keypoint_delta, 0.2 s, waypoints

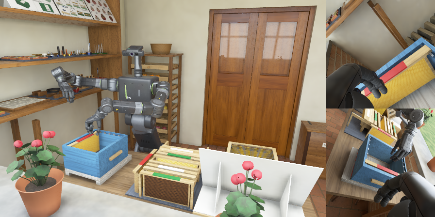R -664 414 1626, 0 100 0, 74 0 -67, 28, tips 15 25 124, 23 67 126, 7 68 125, -10 40 66, -21 39 59. L -418 544 1345, -5 100 -1, 92 5 -39, 27, tips 15 -26 124, 23 -68 126, 7 -68 125, -10 -40 66, -22 -40 59. Base. Camera 785, 0 27 96, 100 -1 0

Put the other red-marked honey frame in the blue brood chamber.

R500500500503500497496500503t500500500i500500500m500500500r500500500l499500499 L555501473501500502501500502t500501500i499500500m500500500r500500500l500500499 B500500500
